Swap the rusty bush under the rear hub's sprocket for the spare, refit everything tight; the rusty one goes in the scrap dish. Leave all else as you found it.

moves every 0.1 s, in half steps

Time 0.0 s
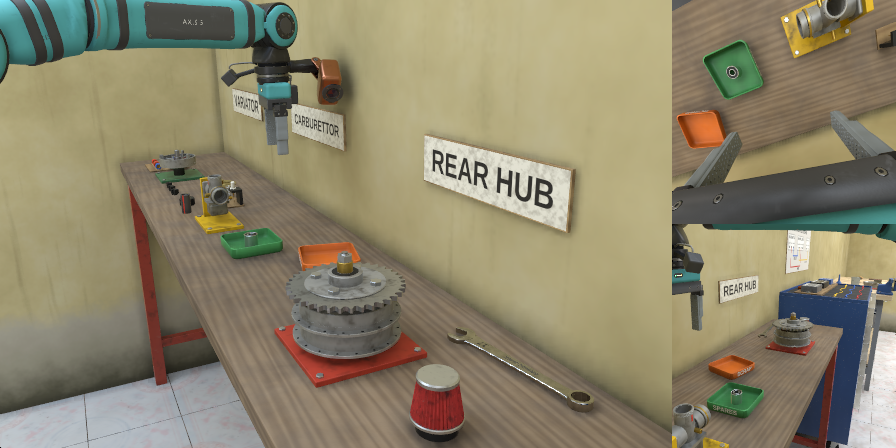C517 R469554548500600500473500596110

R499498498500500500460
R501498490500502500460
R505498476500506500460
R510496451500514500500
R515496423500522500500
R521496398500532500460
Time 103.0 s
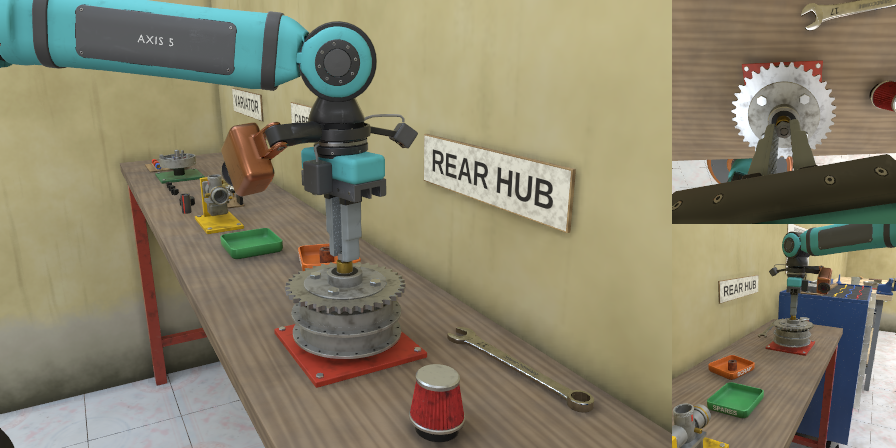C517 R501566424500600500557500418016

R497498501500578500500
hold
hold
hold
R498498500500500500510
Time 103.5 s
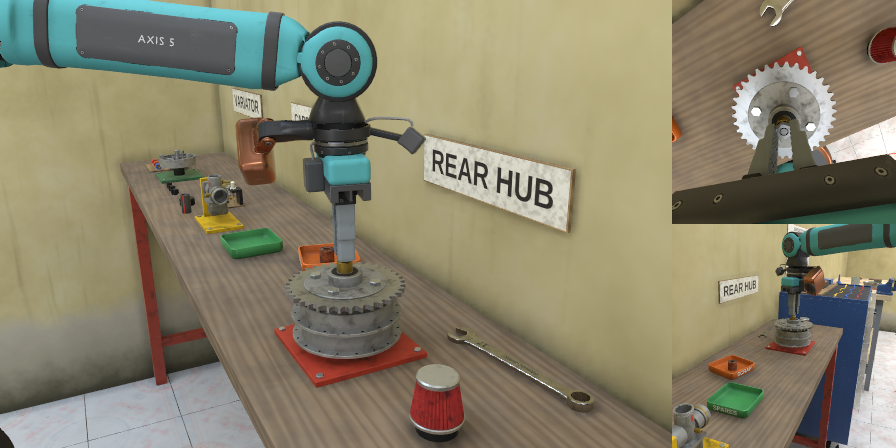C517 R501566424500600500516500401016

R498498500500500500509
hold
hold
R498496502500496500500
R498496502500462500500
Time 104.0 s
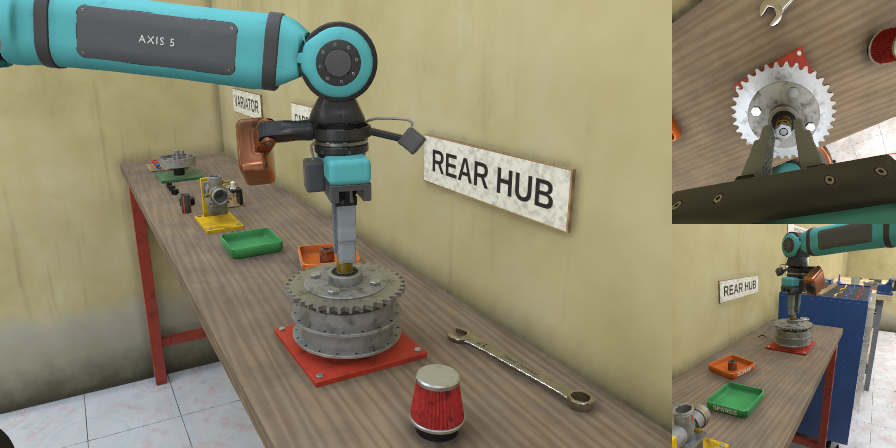C517 R501566424500600500518500402025

R498498502500418500500
R498498500500380500500
R498498499500366500500
R497496501500362500500
R497498500500362500500
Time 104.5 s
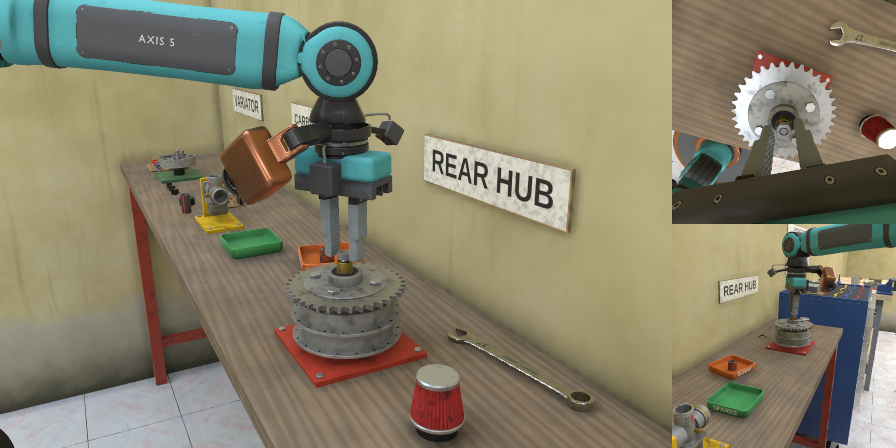C517 R501566424500600500582500443025

R498498501500362500500
R498498501499364498500
R498498500500364498500
R496496500500364498500
R498498501500362500500
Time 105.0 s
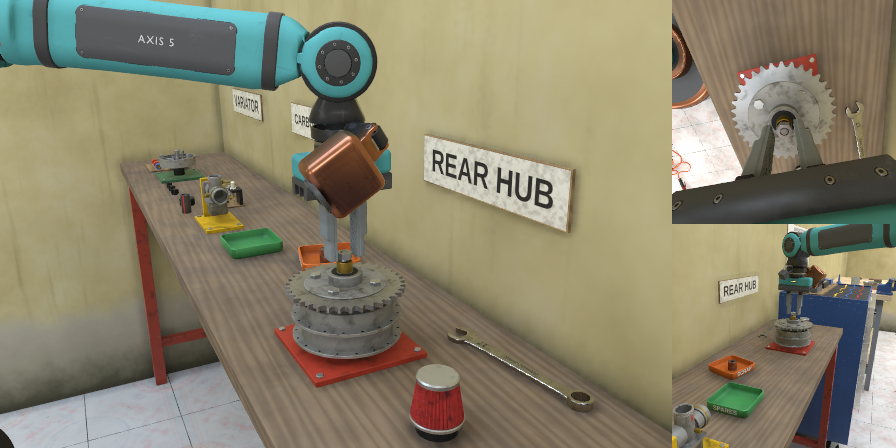C517 R501566424500600500586500551025

R497498501500362500500
R499498502498362499500
R497496500500364497500
R497496499501364497500
R498498501500364500500
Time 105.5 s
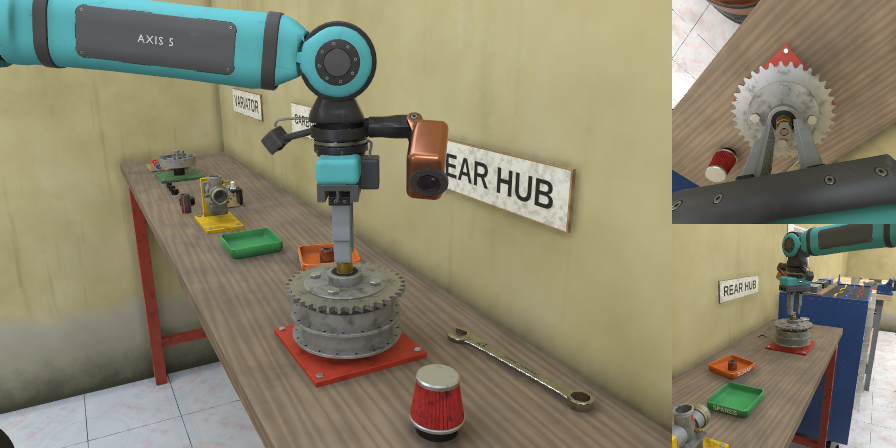C517 R501566424500600500499500600025

R498498500500362500500
R498498502500362500500
R498498499500362500500
R497498501500364500500
R497498500500364500500
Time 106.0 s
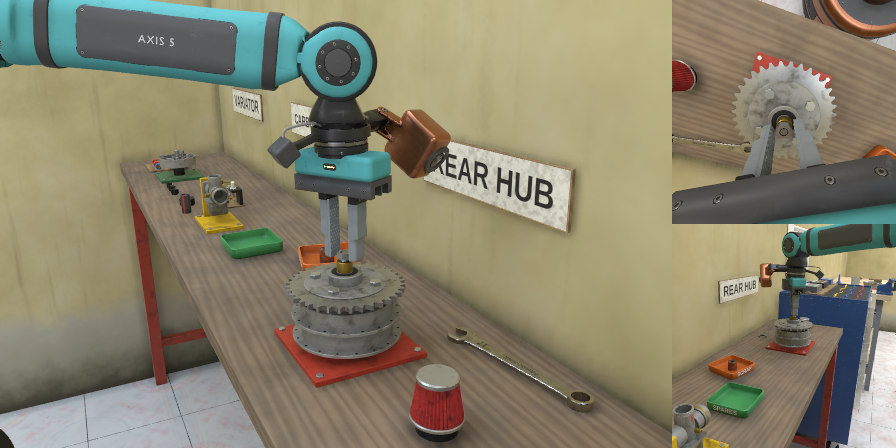C517 R501567424500600499413500550025

R498498501500364500500
R498496501502362499500
R498498500500362500500
R498498500500364502500
R498498500500392502500
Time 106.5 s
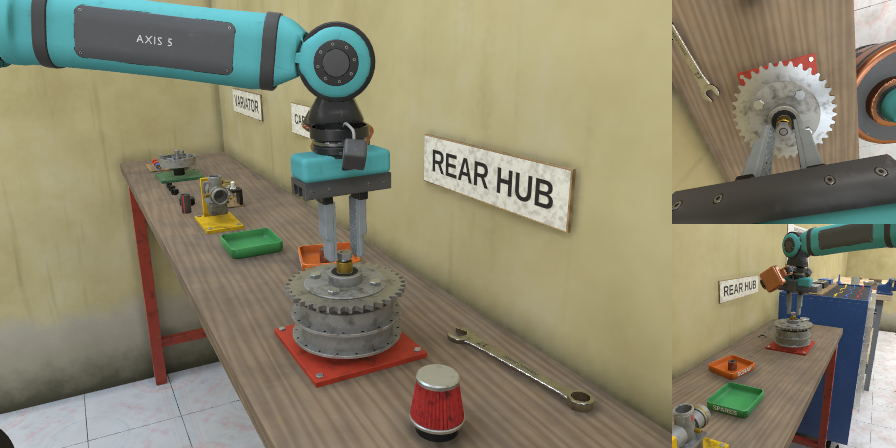C517 R501566424500600500413500451025

R497498501500436500500
hold
R497496500500496500500
hold
hold
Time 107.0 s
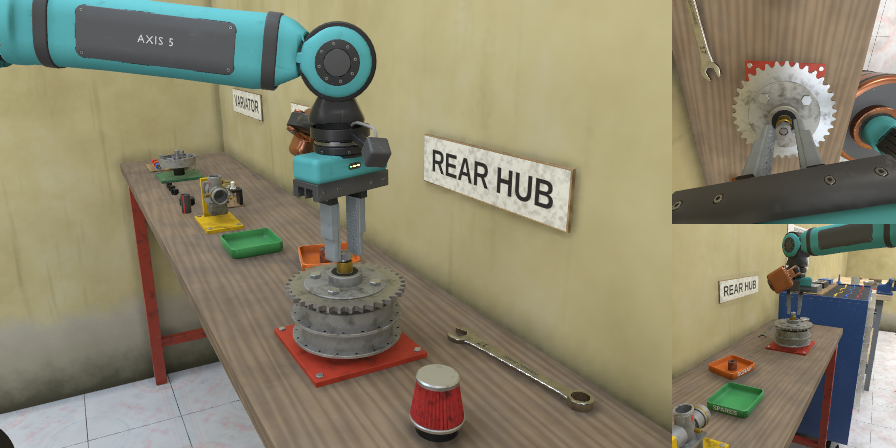C517 R501566424500600500423500436025

R497498500500502500475
hold
hold
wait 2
R497498500500528500500
R497498500500574500500
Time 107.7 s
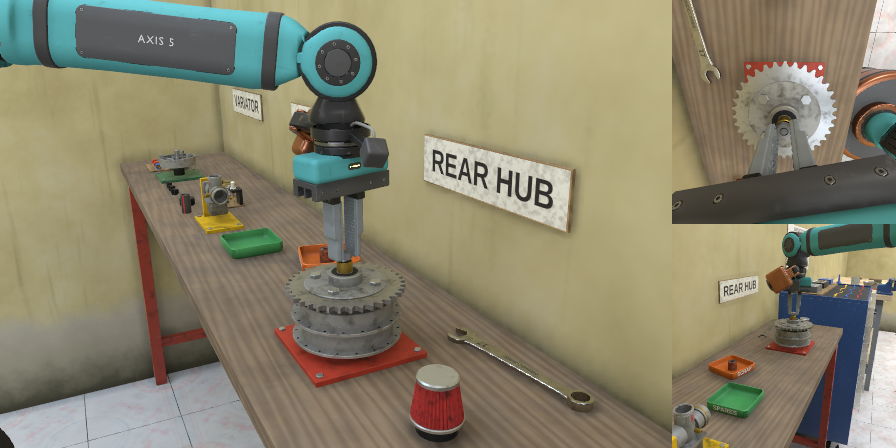C517 R501566424500600500418500443016

R497498500500614500500
R497498501500634500500
R497498501500636500500
R498498500500638500500
R498498500500636500500
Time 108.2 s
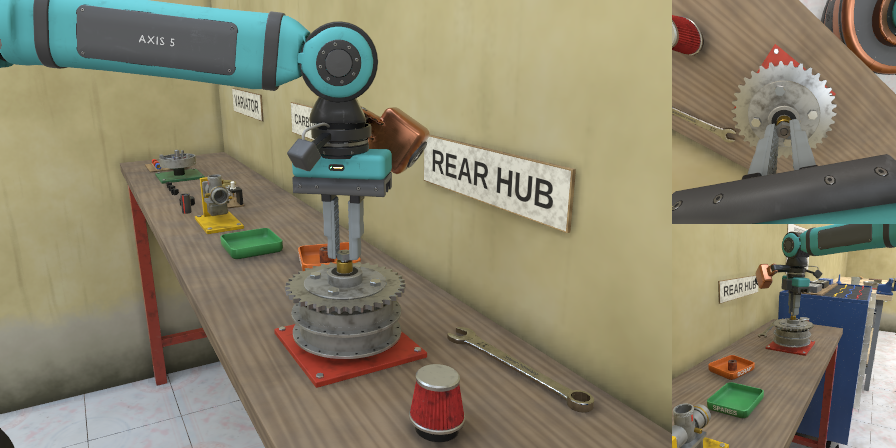C517 R501566424500600500407500537016

R498498501500638500500
R497498499500636500500
R497498500500638500500
R497498500500636500500
R497498501500638500500
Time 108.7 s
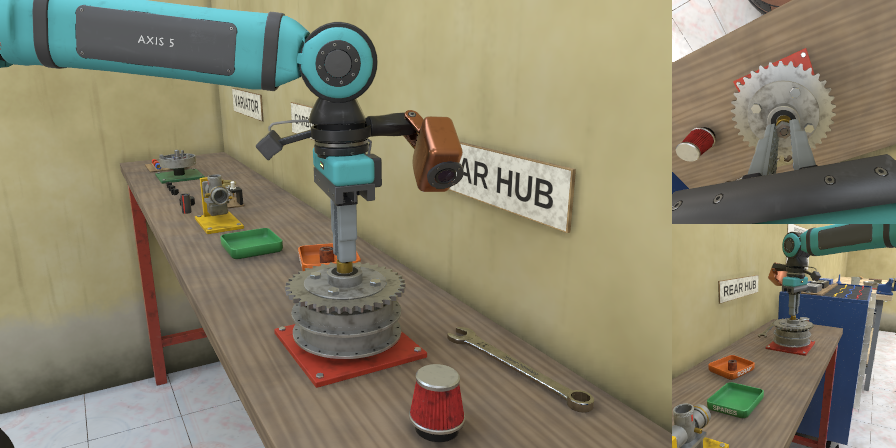C517 R501567424500600500485500599016

R498498501500636500500
R496498500500638500500
R496498501500636500500
R496498501500638500500
R497498499499636503500
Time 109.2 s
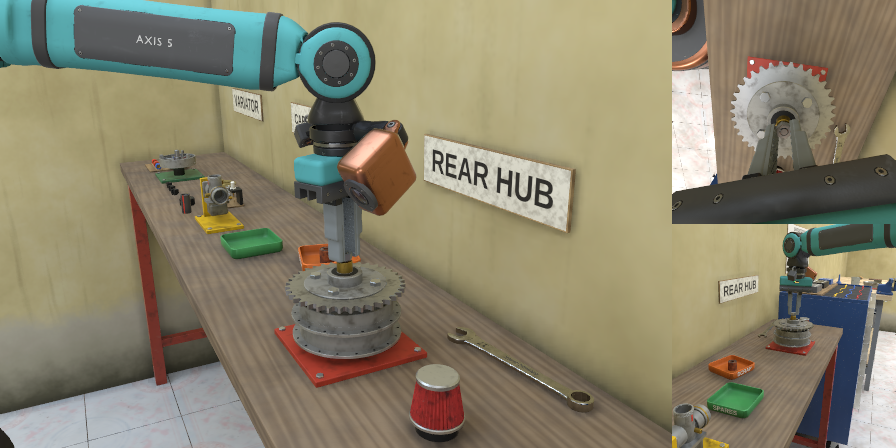C517 R501567424501600500578499563016

R497498500500638503500
R497498501501636503500
R497498501500638500500
R498498502500636500500
R498498500500638500500
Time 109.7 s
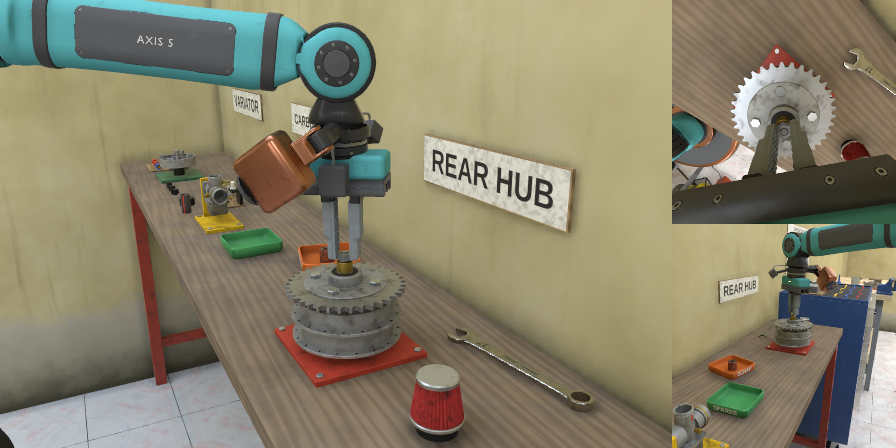C517 R501567424501600500594499465016

R498498501501636502500
R498498501503638501500
R497498500503636500500
R497498500501616498500
R497498501500572500500
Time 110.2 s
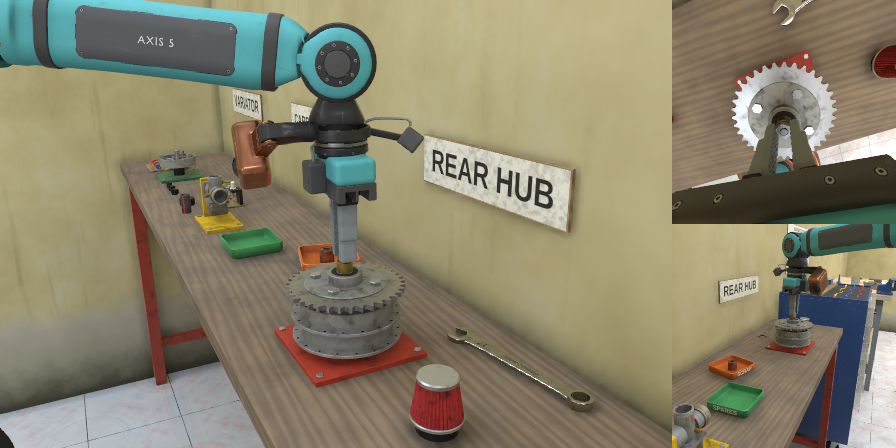C517 R501567424500600500524500403016

R497498501500532500500
hold
hold
hold
R498498500500498500510
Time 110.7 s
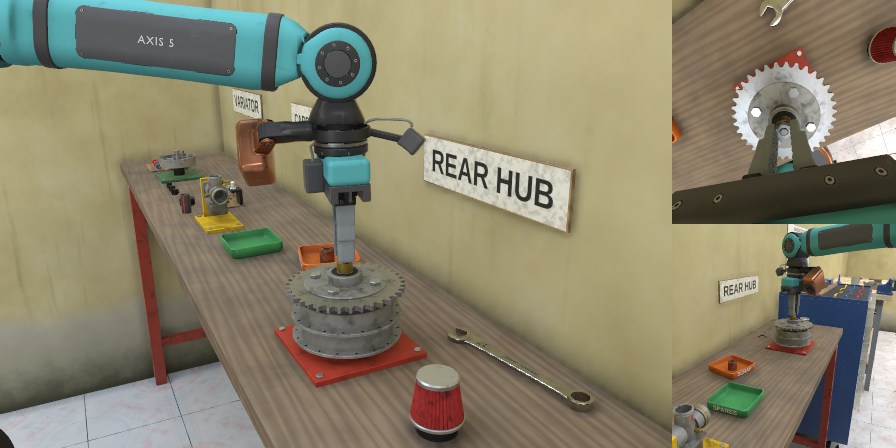C517 R501567424500600500516500401018

R498498500500498500509
hold
hold
R498496502500480500500
R498496502500436500500
R498498502500394500500
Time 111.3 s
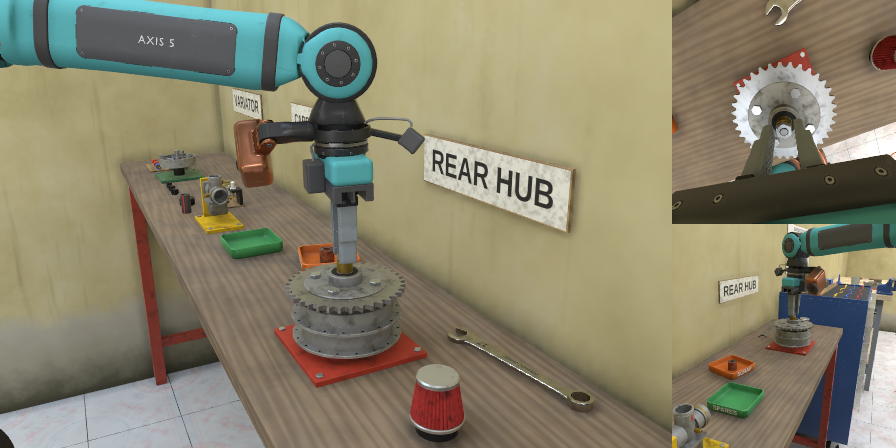C517 R501567424500600500529500404025

R498498499500370500500
R497498501500364500500
R497498500500362500500
R497498500499362498500
R497498499499362498500
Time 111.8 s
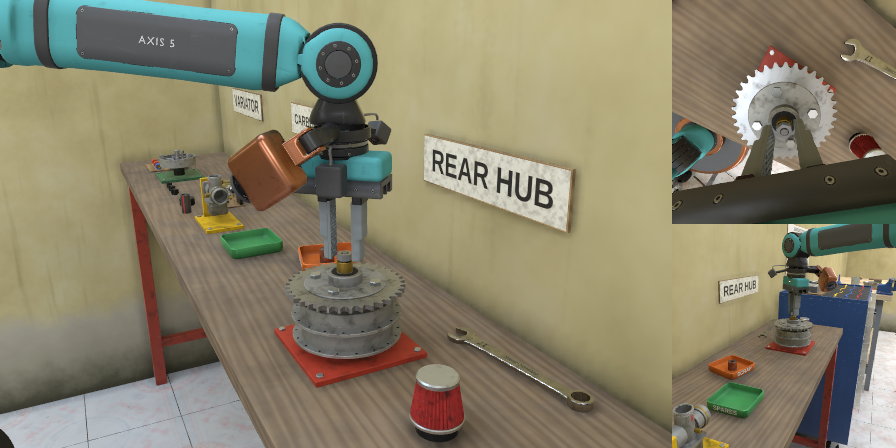C517 R501567424500600500596500473025

R498496501499364498500
R498496502500364500500
R498498502500364500500
R497498501498362499500
R497498501499362497500
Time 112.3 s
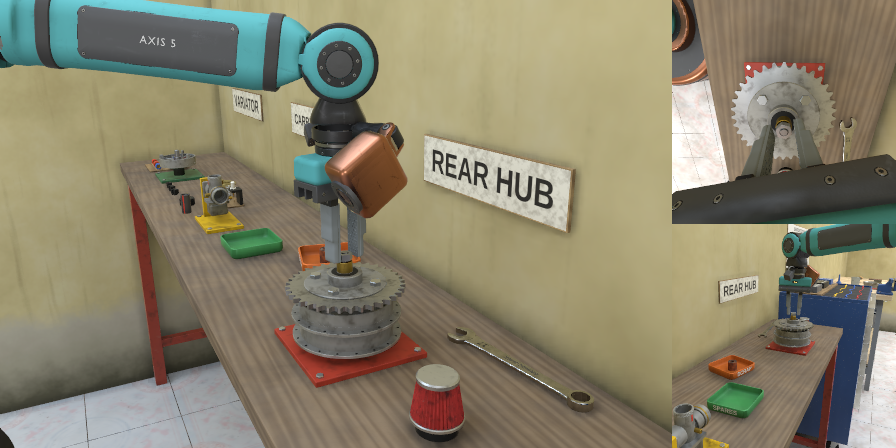C517 R501567424499600500572500569025

R497496500500362497500
R497498499502364499500
R497498499500364500500
R498498500500364500500
R498498500500362498500
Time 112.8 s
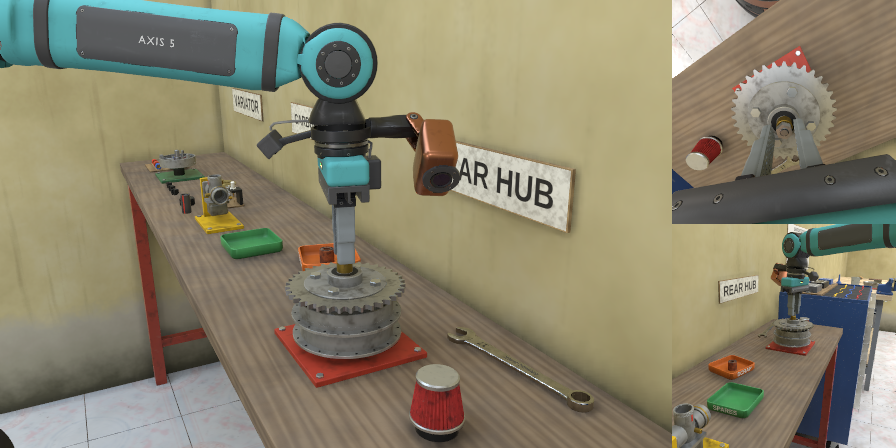C517 R501567424500600500477500597025

R498498501500362498500
R497498501500364500500
R497496500500364500500
R498498501500364500500
R498498501500362500500
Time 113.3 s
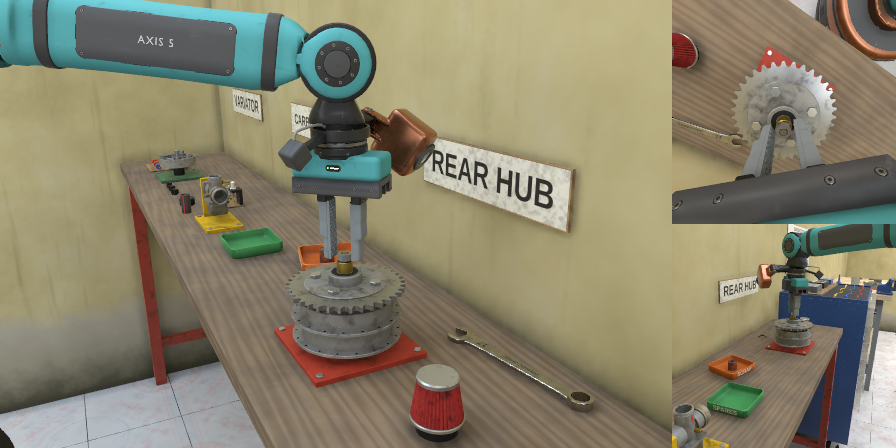C517 R501567424500600500404500529025

R498498501500362500500
R498498500500362502500
R498498500500378502500
R498498499500418500500
hold
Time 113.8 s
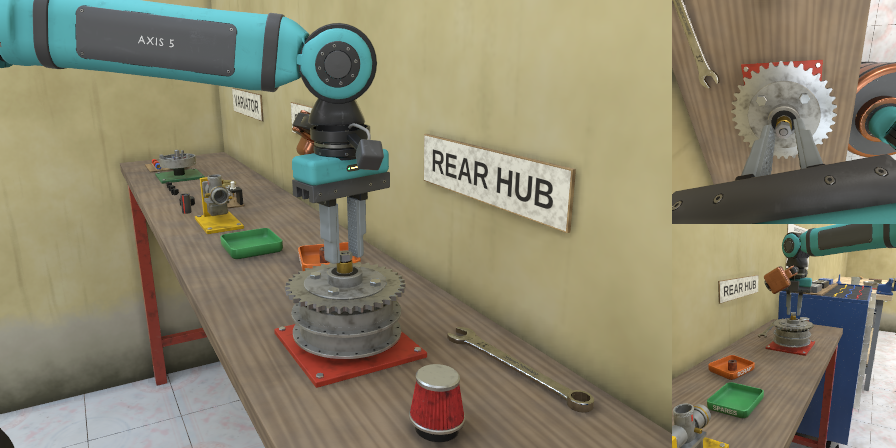C517 R501567424500600500417500444025

hold
hold
R499498502500500500475
hold
R497496500500500500500
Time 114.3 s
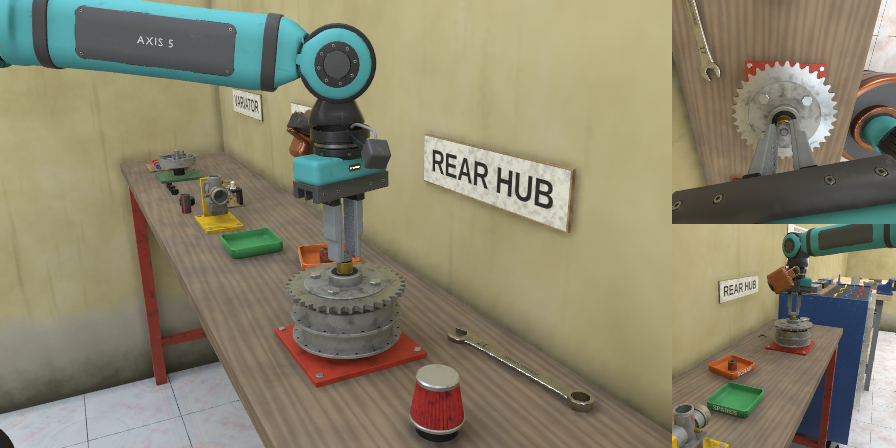C517 R501567424500600500423500436016

hold
R497496500500502500500
R497496500500534500500
R497496500500578500500
R497496500500618500500
R497496501500634500500
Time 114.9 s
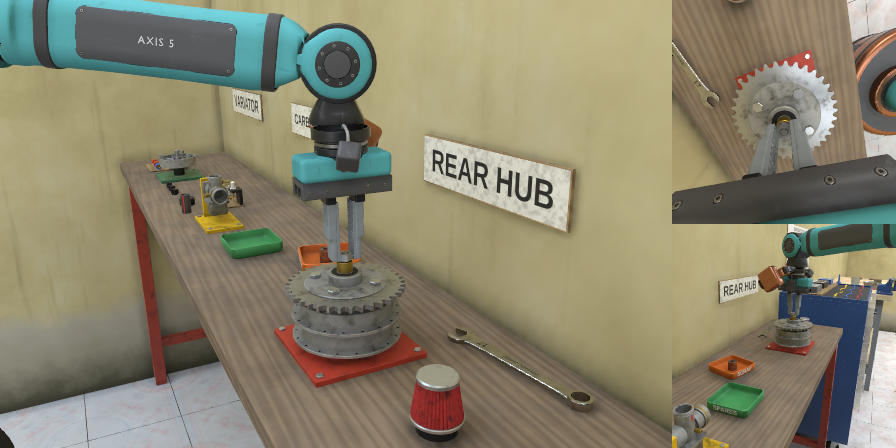C517 R501567424500600500402500478016

R497496501500636500500
R498496500500636500500
R496496500500636500500
R498496501500638500500
R497496499500638500500
